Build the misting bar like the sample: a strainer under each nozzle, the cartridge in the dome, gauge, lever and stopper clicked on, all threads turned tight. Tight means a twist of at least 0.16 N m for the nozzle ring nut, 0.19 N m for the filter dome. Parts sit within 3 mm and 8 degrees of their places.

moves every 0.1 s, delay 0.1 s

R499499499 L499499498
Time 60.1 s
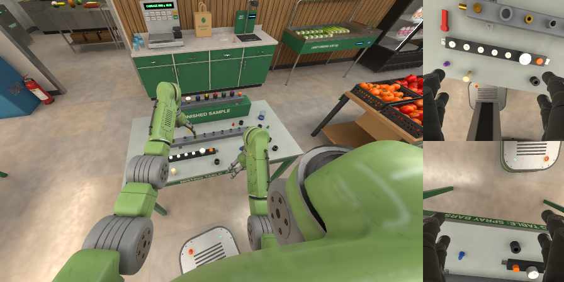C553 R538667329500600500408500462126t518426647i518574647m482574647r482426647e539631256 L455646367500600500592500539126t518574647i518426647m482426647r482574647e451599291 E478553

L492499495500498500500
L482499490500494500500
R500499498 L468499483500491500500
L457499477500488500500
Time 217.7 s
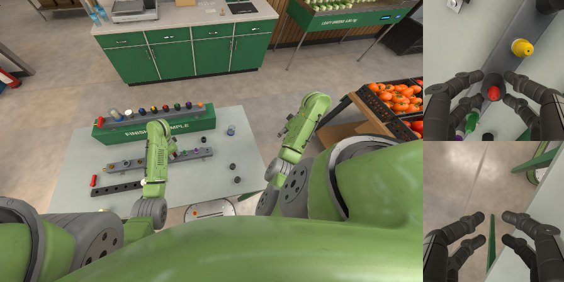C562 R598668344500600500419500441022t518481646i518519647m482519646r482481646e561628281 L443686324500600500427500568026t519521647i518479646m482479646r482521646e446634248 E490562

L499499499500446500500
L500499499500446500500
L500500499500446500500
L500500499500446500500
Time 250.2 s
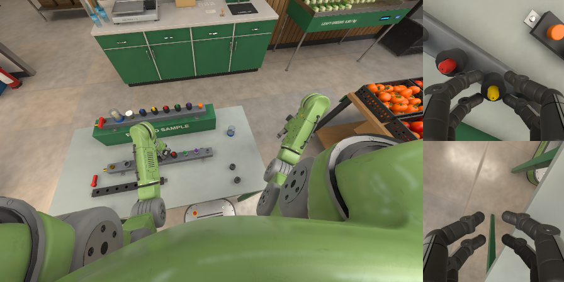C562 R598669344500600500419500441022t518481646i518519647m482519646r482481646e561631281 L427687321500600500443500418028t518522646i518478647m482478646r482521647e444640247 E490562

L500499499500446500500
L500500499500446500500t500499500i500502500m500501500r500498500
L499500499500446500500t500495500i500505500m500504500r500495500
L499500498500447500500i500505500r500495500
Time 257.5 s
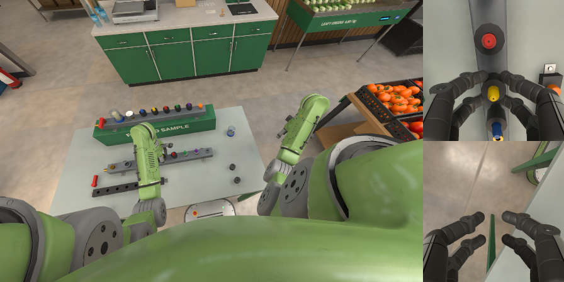C563 R598670344500600500419500441022t518481646i518519647m482519646r482481646e561632281 L427689321500600499503499400011t519514645i518487645m482487645r482513645e444642247 E490562

L500498499500552500500t499481490i500528485m500529484r500472484
L500498499500556499500t499484492i500525487m500525486r500474486
L500498499500556499500t499486493i500522488m500523488r500477488
L500498499501556500500t499487494i500521489m500521489r500479489
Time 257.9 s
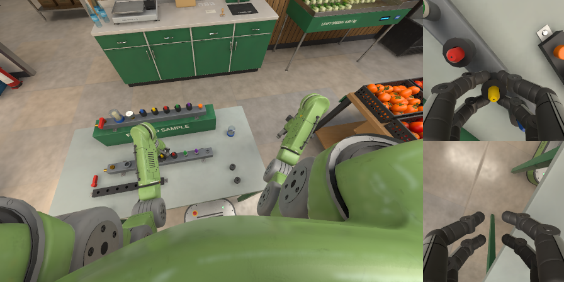C563 R598670344500600500419500441022t518481646i518519647m482519646r482481646e561632280 L427689321500600499441499420008t520511644i518488645m482488645r482512645e444641247 E490562

L500498499501557500500t499488494i500520490m500520490r500480490
L499498499500557500500t499489495i500519491m500519491r500481491
L499498499500556500500i500518491m500518491
L499498499500556500500t499490495r500482491
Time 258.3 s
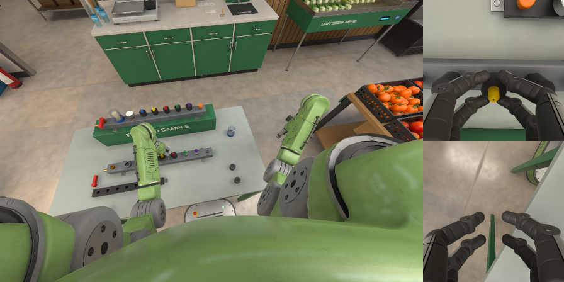C563 R598670344500600500419500441022t518481646i518519647m482519646r482481646e561632281 L427689321500600500400500492008t520512645i518488645m482488645r482512645e444639247 E490562

L499498499500556500500i500517492m500517492
L499498499500557500500r500483492
L499498499501557500500t499490496
L499498499501556500500
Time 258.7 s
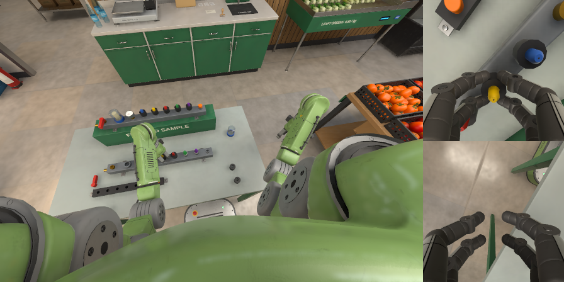C563 R598670344500600500419500441022t518481646i518519647m482519646r482481646e561632281 L427689321500600500436500577008t520512645i518488645m482488645r482512645e444637246 E490562

L499498499500543500500
L499498499500521500500
Li500516492m500516492
Lt499491496i500515493m500516493r500484493
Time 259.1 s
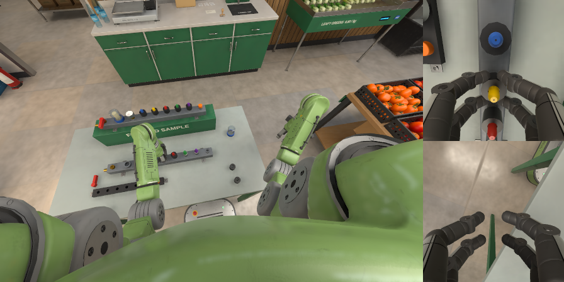C563 R598670344500600500419500441022t518481646i518519647m482519646r482481646e561632281 L427689321500600500482500598008t520512645i518488645m482488645r482512645e444636246 E490562

Lm500515493
L499498499500513500500r500485493
L499498499500535500500t499492496
L499498499500551500500i500514494
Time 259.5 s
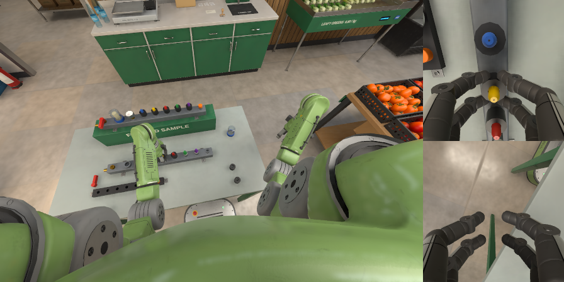C563 R598670344500600500419500441022t518481646i518519647m482519646r482481646e561632281 L427689321500600500506500600008t520512645i518488645m482488645r482512645e444635246 E490562

L499498500501556500500
L499498500501556500500
L499498500500556500500t499491496i500516493m500516493r500483493
L500498500500557500500
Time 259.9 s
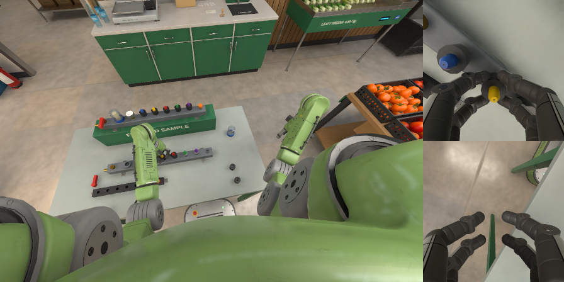C562 R598670344500600500419500441022t518481646i518519647m482519646r482481646e561632281 L427689321500600500572500570009t520512645i518488645m482488645r482513645e444633246 E490562

L500498500501557500500
L500499499501544500500
L500498500500522500500m500512494r500484492
Lt497495498i500514494m500508496r500487494
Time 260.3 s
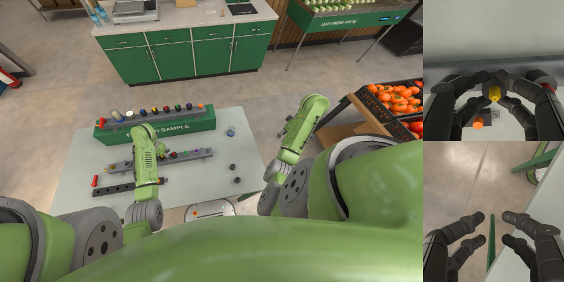C562 R598670344500600500419500441022t518481646i518519647m482519646r482481646e561632281 L427689321500600500600500506007t522510644i518486645m482492644r482512645e445631246 E490562

Lt497497498i500512495m500504497r500490495
Lt497499499i500510496m500503498r500492496
Lt499499500i500506498m500501499r500496498
Lt500499500i500501500m500501500r500499500
Lt500501500i500499500m500499500r500501500
Lt499502500m500498500r500501500
Lt499503500i500499500m500497500r500502500
Lt499504500i500499500m500496500r500502500
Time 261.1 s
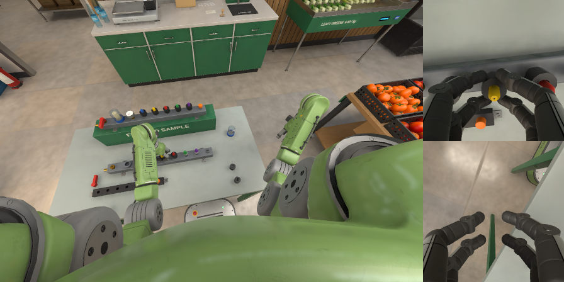C562 R598670344500600500419500441022t518481646i518519647m482519646r482481646e561632281 L427689321500600500600500505011t522510644i518483646m482491645r482514645e444631246 E490562

Lt498510501i500495500m500489500r500507500
Lt497512502i500494500m500486501r500508500
Lt497510503i500494501m500486502r500506501
Lt498503502i500499501m500490502
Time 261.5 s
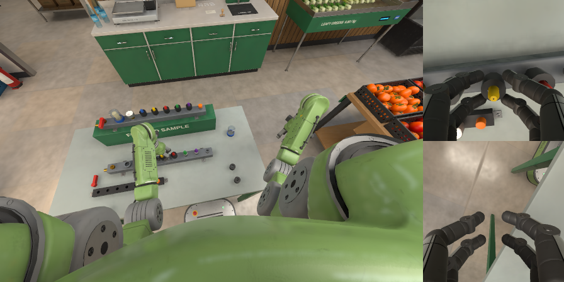C562 R598670344500600500419500441022t518481646i518519647m482519646r482481646e561632281 L427688321500600500600500505028t519522646i518478646m482479646r482521646e444631246 E490562

L499497498m500499501
L499490498
L500482498m500504500
L500476498
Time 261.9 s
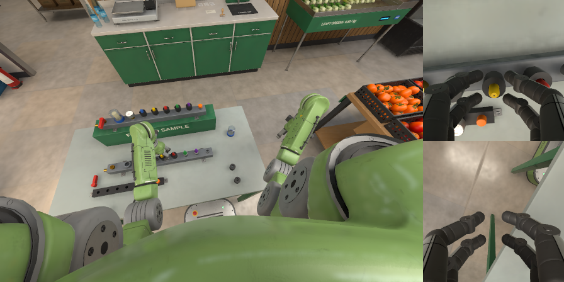C563 R598670344500600500419500441022t518481646i518519647m482519646r482481646e561632281 L427684321500600500600500505028t518522647i518478647m482477647r482522646e444629246 E490562

L500472499500495500500
L500471501500485500500
L502473504500476500500
L504477509500469500500
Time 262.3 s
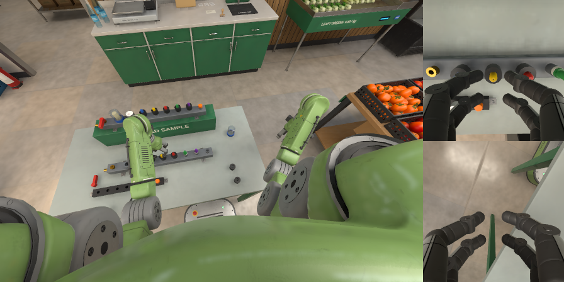C562 R598670344500600500419500441022t518481646i518519647m482519646r482481646e561632281 L428672322500600501597500525027t518522647i518478647m482478647r482522646e444626248 E490562

Re500501500 L505485511500472499500e499492514
L505497512500482499500
L503503508500492500500
L501502503
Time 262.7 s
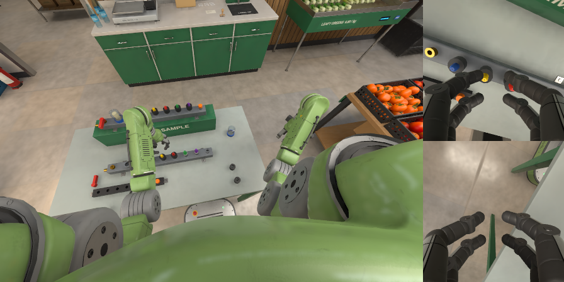C563 R598670344500600500419500441022t518481646i518519647m482519646r482481646e561632281 L429669327500600500586500552027t518522647i518478647m482478647r482522646e443624252 E490562

hold
L500500498500500500500
hold
B496498500
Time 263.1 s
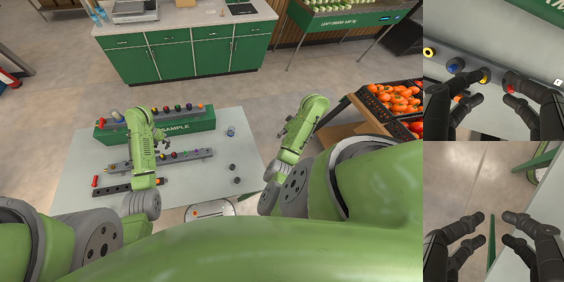C562 R598670344500600500419500441022t518481646i518519647m482519646r482481646e561632281 L430670327500600500585500553027t518522647i518478647m482478647r482522646e443625253 E490562

B485494500
B470488500
B459484500
B456483500
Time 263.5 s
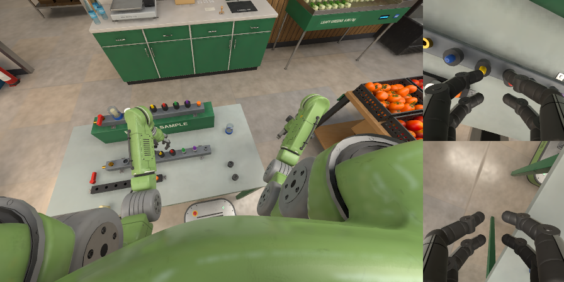C563 R599670342500600499419500441022t518481646i518519647m482519646r482481646e562632279 L431671325500600499585500552027t518522647i518478647m482478647r482522646e444624251 E490562

B461485500
B472489500
hold
hold
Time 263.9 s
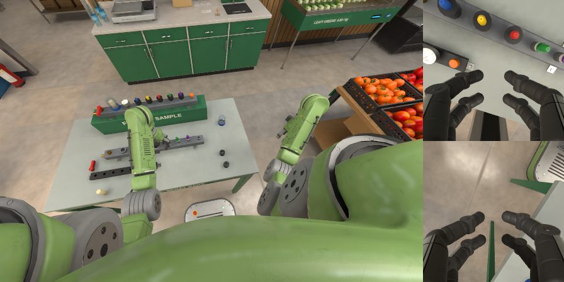C562 R596670347499600501419500441022t518481646i518519647m482519646r482481646e558632286 L428668329499600501585500552027t518522647i518478647m482478647r482522646e440625258 E490562

hold
hold
hold
hold
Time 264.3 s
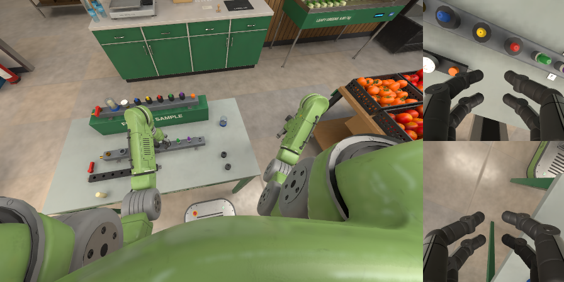C563 R598671343500600499419500441022t518481646i518519647m482519646r482481646e563632278 L430671326500600499585500552027t518522647i518478647m482478647r482522646e445624250 E490562

hold
hold
hold
hold
